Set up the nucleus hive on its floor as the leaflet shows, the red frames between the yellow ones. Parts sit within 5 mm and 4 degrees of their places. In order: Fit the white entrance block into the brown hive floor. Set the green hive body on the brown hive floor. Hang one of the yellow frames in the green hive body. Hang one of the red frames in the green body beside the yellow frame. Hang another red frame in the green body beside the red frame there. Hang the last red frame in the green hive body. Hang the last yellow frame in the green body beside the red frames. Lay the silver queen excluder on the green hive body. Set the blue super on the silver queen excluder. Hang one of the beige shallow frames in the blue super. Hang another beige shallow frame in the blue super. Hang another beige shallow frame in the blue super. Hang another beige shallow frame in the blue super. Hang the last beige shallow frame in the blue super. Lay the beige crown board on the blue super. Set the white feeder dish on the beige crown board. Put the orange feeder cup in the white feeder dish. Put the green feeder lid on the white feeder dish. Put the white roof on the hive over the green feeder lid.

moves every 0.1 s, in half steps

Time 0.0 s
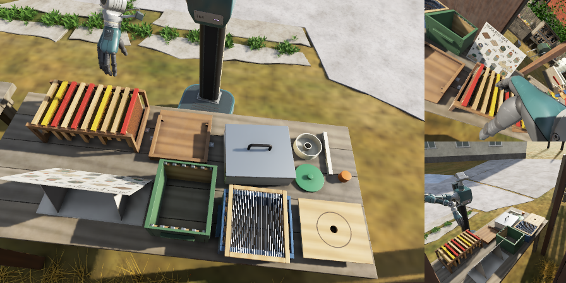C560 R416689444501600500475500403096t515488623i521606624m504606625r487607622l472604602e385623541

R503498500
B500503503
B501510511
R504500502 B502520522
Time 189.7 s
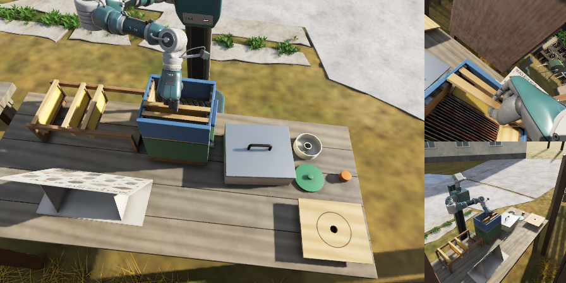C560 R477684389500600500490500400005t515532624i516560625m506545563r490542556l478542551e405640453

hold
hold
hold
R503502500
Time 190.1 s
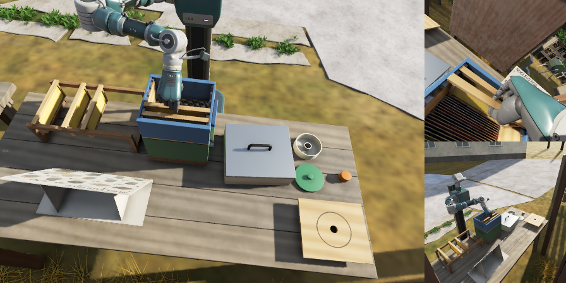C560 R477684389500600500490500400005t515532624i516561625m506545563r490542556l478542551e405640452

R502506499500502500500
hold
hold
hold
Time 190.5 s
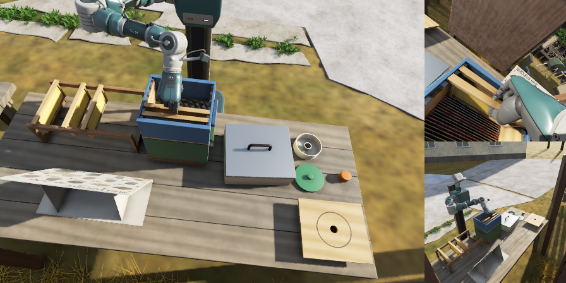C560 R477685388501600500489500401005t515532624i516561625m506545563r490542556l478542551e405641452

Rt501508498i501492498
Rt500503499i500497499
Rt500499500i500501500
Rt500498500i500501500
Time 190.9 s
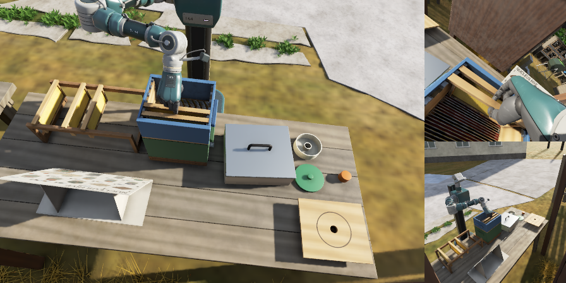C560 R477685388501600500489500401006t515532624i515561625m506545563r490542556l478542551e405641452

Rt500498500i500502500
hold
R501496502
R501474502
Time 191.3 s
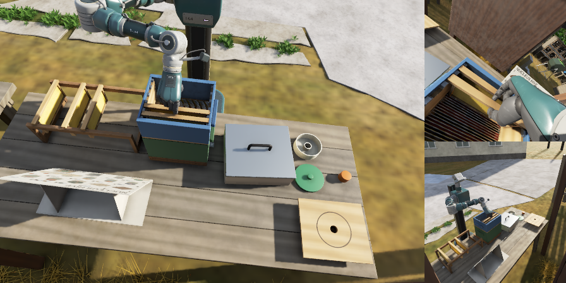C560 R477685388501600500490500401009t515530624i516563625m506545563r490542556l478542551e405641452

R497448503500498500500m500500501r500500501
R479422510500488500500i500501500m500501503r500498503l500500503e481466521
R453416519501478502500t500499500m500499506r500498506l500499503
R417444528500462500500i500501500m500497506r500499504l501498506
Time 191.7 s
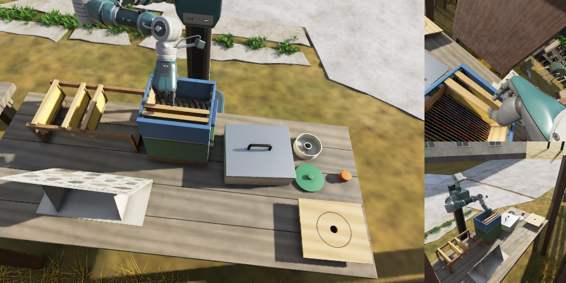C560 R474674389500600500495500400010t515530624i515564625m506545565r490541558l478542552e401635456

R393490535500450500500m500498506r500500503l500499503
R379524536500442500500m500501504r500500502l500500503
R382534536501440502500m500501504r500500502l500500502
R385538537501440502500r500500502e424548593
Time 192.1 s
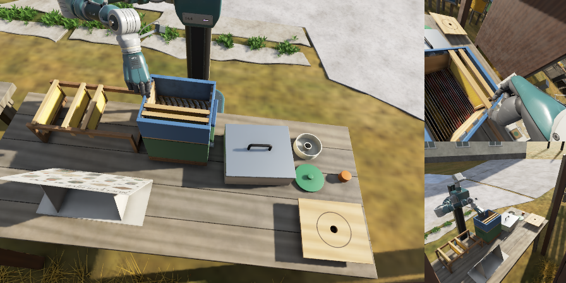C560 R449673397500600500534500406010t515529624i516565625m506544572r490540563l478540557e380644474

R387538537500440500500r500500502
R386538535500440500500m500500501r500500502l500500501
R386538535500440500500r500500502
R386538535501438502500
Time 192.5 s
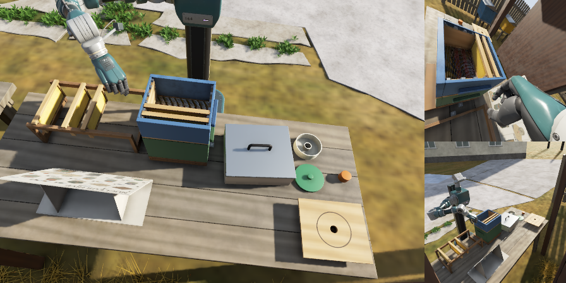C560 R425681403501600500569499428010t515529624i516565625m506544574r490540565l478540559e370653490

R385538537501438502500l501499501
R385538537498440501500e492514525
R386544535498442501500
R393556535498446501500
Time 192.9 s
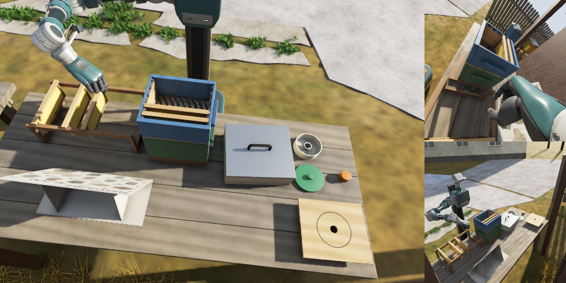C560 R401689410501600499593499462010t515529624i516565625m506544574r490540566l479539560e367657496

R406574531501452502500
R428594523501464502500
R453602516501474502500
R476588509
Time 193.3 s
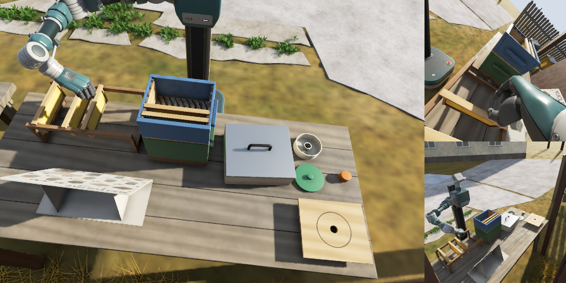C560 R385707415501600499599498488010t515529624i516565625m506544574r490540566l479539560e368662495

R491562505500494503500e503512495
R498532504
R503510503
hold
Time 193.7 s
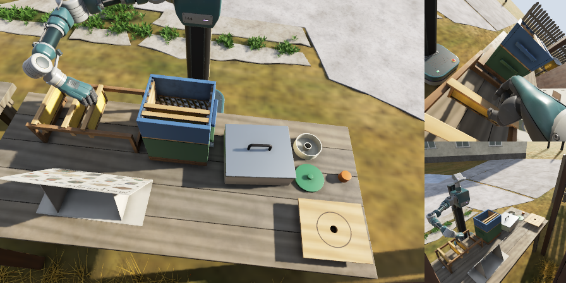C560 R384716415501600499600499491010t515529624i516565625m506544574r490540566l479539560e368664494

hold
hold
R503512500t500498500i499502500
R503526500
R503532503
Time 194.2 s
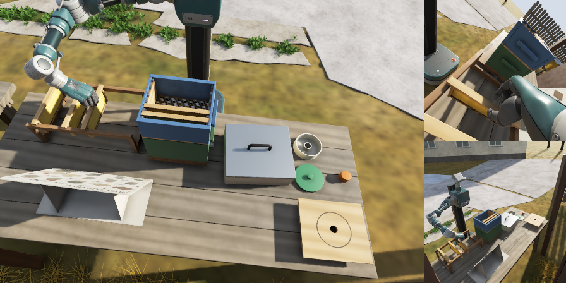C560 R384718415500600499600500490012t515528624i515566625m506544574r490540566l479539560e368664494

R503526503499500498500
R503514503
hold
hold
Rt500502500i500497500
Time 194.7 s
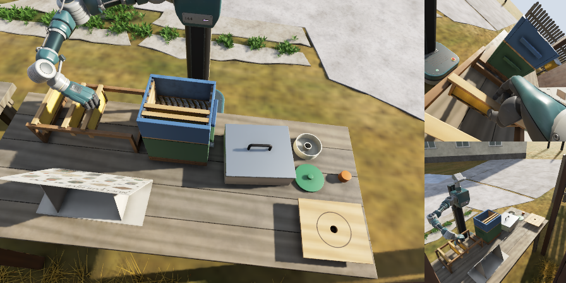C560 R384722415501600499600499490013t515527624i515567625m506544574r490540566l479539560e368666494

Rt500504500i500495500
hold
Rt500504500i501495500
Ri501495500
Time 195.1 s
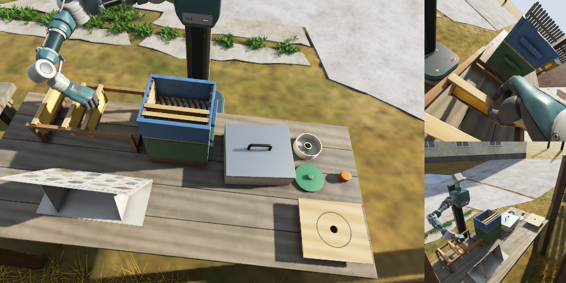C560 R384722415501600499600499490007t515531624i515562626m506544574r490540566l479539560e368666494

Rt500501500i500498500
Rt500503499i500496498
Rt501507498i501492497m500500497r500500498l500500498
Rt501511497i502489496r500500497
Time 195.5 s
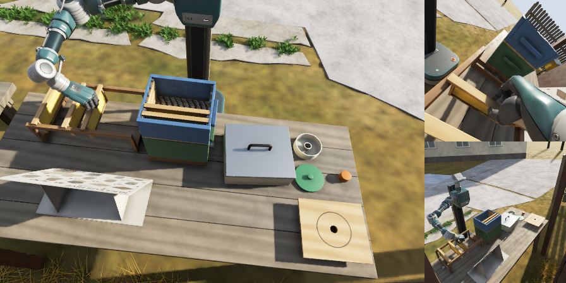C560 R384722415501600499600499490006t515531624i516560625m506544573r490540565l479539559e368666494

Rm500500497l501500497
Rt501511497m500500497r500500497
Rm500500497r500500497l501501497
Rm500500497
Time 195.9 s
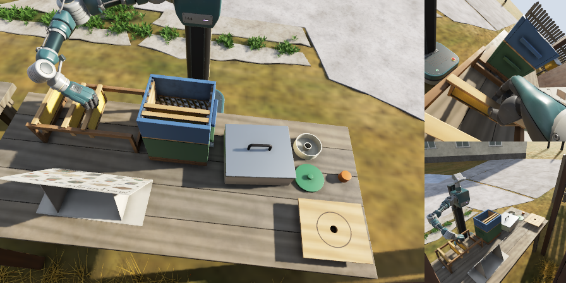C560 R384722415501600499600499490005t515531624i516560625m507544570r491540562l480539556e368666494

R503494500m500500497r499500497l500500498
R503474500m500500497l500500498
R503446500m500500497r500501497l500500498
R503414503
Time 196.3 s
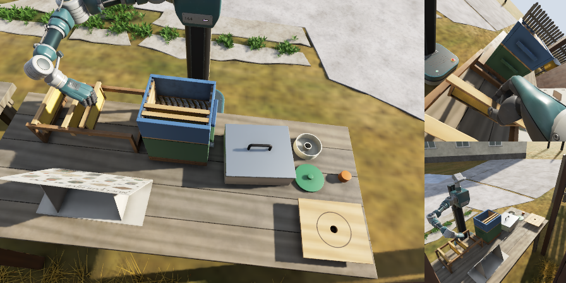C560 R384715415501600499600499490005t515531624i516560625m507544566r490541558l479540553e368665494

R503392503m500500497r500501498l500501498
R503382503e501466494
R504382502e503464487
R506382501501502502500m500501499r500501499l500501499e507464484
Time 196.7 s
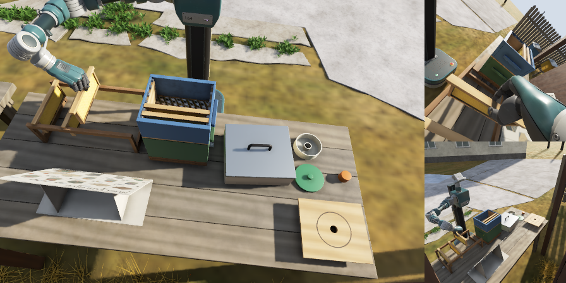C560 R384695415501600498600499490005t515531624i516560625m507544563r490541557l479541552e368658494

R513382500501506502500e508466478
R526384497500510500500e509466482
R540390495500516500500r499501499e509466482
R558402491500524500500e508470488
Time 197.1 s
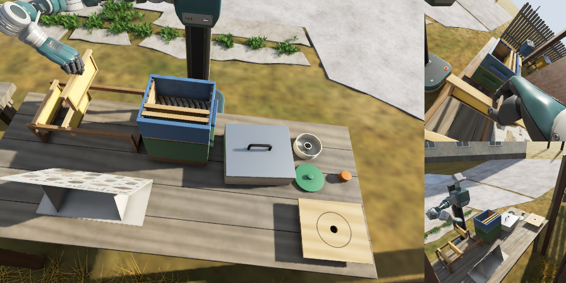C560 R389669414500600499598499482006t515531624i516560625m507545563r490542556l478542551e369651491

R573414488500532500500e506476492
R582434486500538500500e503478497
R585450486500540500500
R585468486500540497500
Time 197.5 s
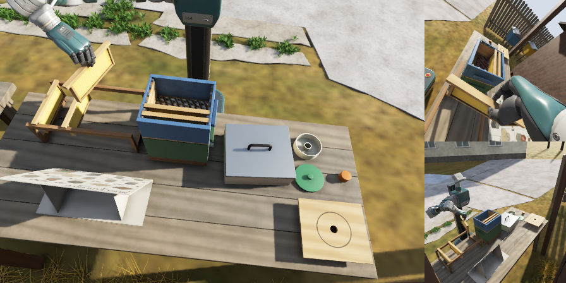C560 R405657411500600499590500457006t515531624i516560625m507545563r490543556l478542551e370646490

R585480486500540497500
R584488485500540500500
R584494485500540500500
R582496486499542498500
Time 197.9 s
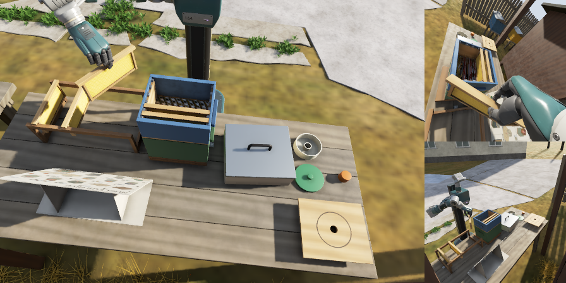C560 R422655408501600500575500434006t515531624i516560625m507545563r490543556l478542551e372644488

R581498487499542498500e511482485
R582498489500540500500e516476479
R582498489500540500500e521474472
R582498486500540500500e526474465
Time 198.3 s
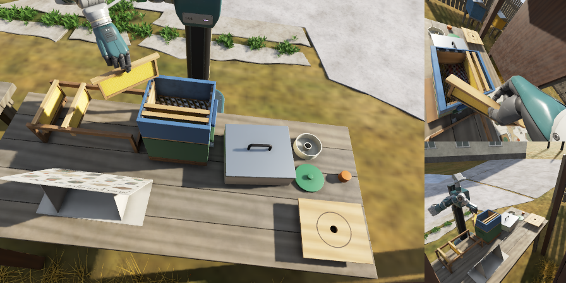C560 R438655405501600500553500415006t515531624i516560625m507545563r490543556l478542551e375640483

R582500486499540498500
R582500486499540498500
R583498488500542500500
R585498486500542500500
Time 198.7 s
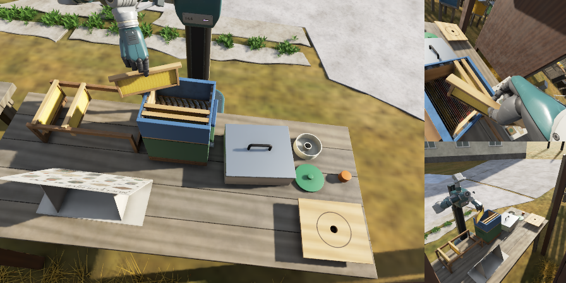C560 R452655402501600500530500405006t515531624i516560625m507545563r490543556l478542551e383634474

R588498487500540500500e564456449
R587498485500540500500
R585498486500540500500
R576500488500534500500t502511497i501491497r500501500
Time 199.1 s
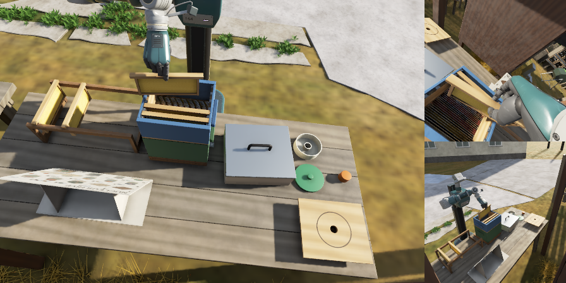C560 R472655399501600501499501400006t515531624i516560625m507545563r490543556l478542551e398625463

R562498490497526500500
R536498496497516500500
hold
hold
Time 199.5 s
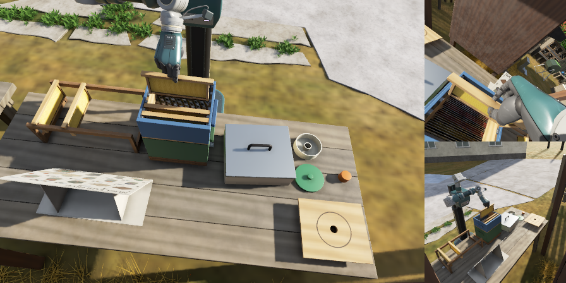C560 R478655398501600500489500401006t516532624i516560625m507545563r490543556l478542551e406622459

hold
hold
hold
hold
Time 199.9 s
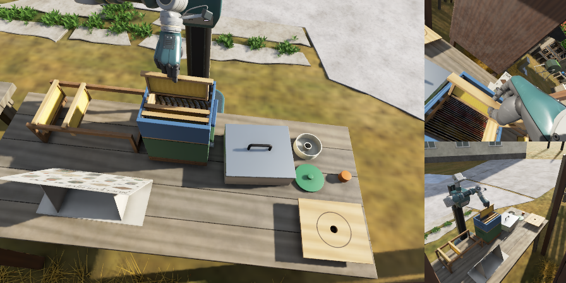C560 R478655398501600500490500401006t516532624i516560625m507545563r490543556l478542551e406622459

R500524503
R497552503501498502500
R498584501e484534493
R501598502500498500500e485540492
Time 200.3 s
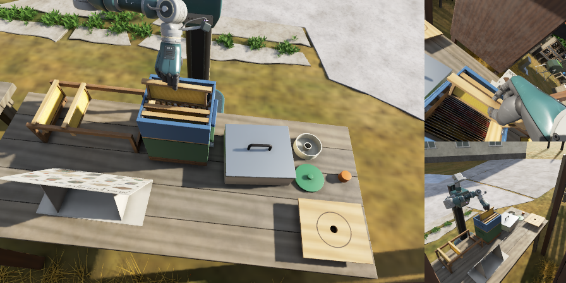C560 R477667397500600500491500400006t516532624i516560625m507545563r490543556l478542551e404626458

R505598503e491540489
R503582503
R503556503
R503536503
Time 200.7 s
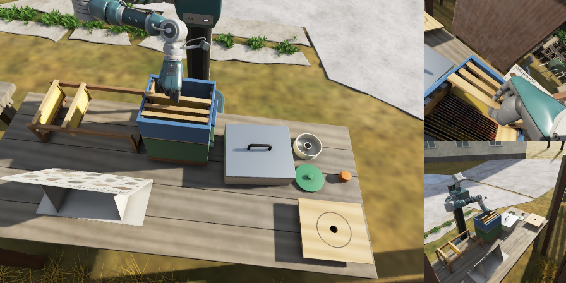C560 R477682398501600500491500400006t516532624i516560625m507545563r490543556l478542551e402633456

R504516502
hold
hold
hold
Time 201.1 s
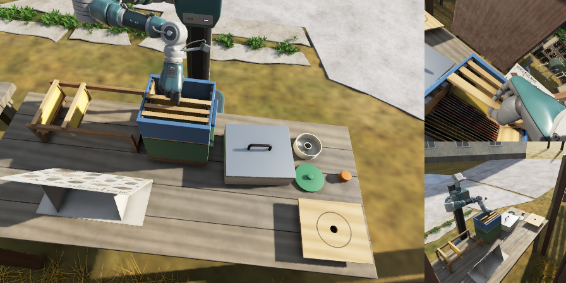C560 R477684397501600500491500400006t516532624i516560625m507545563r490543556l478542551e402635456

R501504502
R501508502500498500500
hold
hold
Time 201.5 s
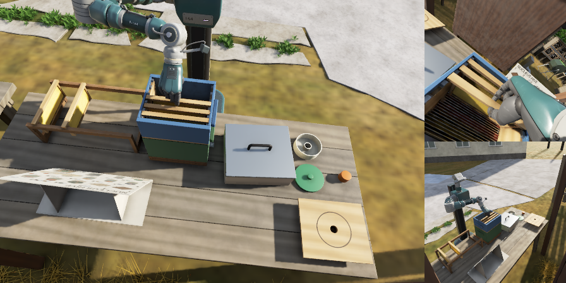C560 R477685397501600500492500400006t516532624i516560625m507545563r490543556l478542551e402635456

hold
Rt500508498i501493498
Rt500503499i500498499
Rt500499500i500501500
Ri500501500
Rt500498500i500501500
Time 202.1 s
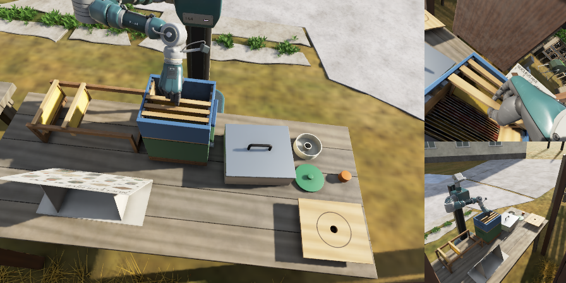C560 R477685397501600500492500400008t515530624i515562625m507545563r490543556l478542551e402635456

Ri500501500
R501496502
R501474502i500501500m500500501r500499501l500500501
R497448503500502500500i500502500m500498504r500498504l500499504
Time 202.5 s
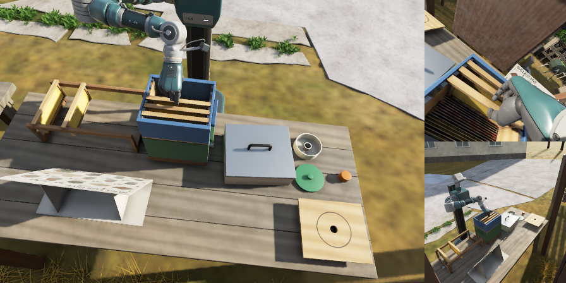C560 R477682397501600500492500400010t515529624i516563625m507545563r490543556l478542551e402635456

R478422508500510500500m500497505r500499503l500499503
R451416513500520500500m500499505r500498506l501498505e479460531
R416446518500532500500r500500504l500500503e459474542
R391490523500542500500m500500503r500500504l500500503e446494548
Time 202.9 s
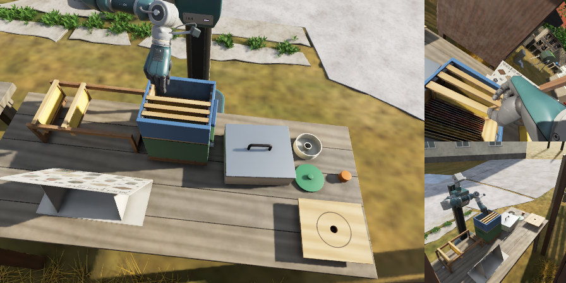C560 R465669400501600500475500403010t515529624i516565625m507543569r490541562l478540556e398628462

R378524526501548502500r500500503l500500502
R377534525501550502500m499500502r500500502
R380540525501550502500m499500502r500500502
R381542524500550500500m500500502r500500502l501500501
